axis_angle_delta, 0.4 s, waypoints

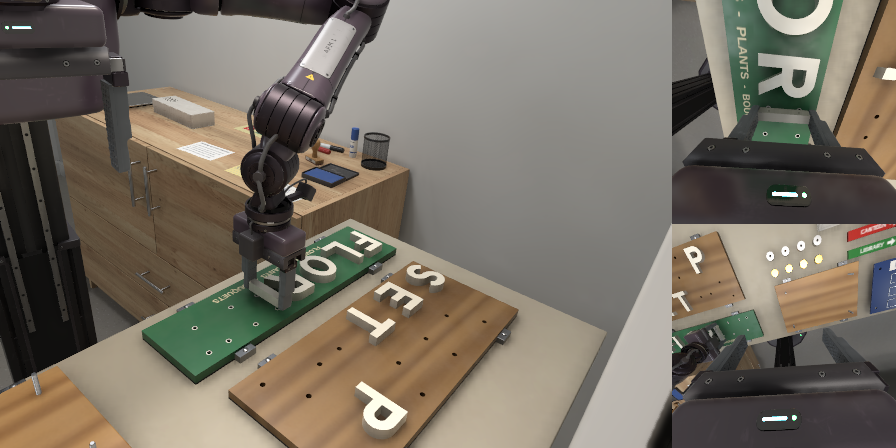R 434 -34 322, 0 0 -100, 0 -100 0, 110. L 326 256 25, 0 0 -100, 98 17 0, 69. Base. Camera 851 -98 479, -65 60 -46, 65 76 9

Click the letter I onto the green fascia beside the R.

right position: 0.0 0.0 0.0; rotation: 0.80 -0.58 0.13 0.1
left position: -0.1 0.0 -0.5; gripper: 5.5
base: 0.0 0.0 0.0
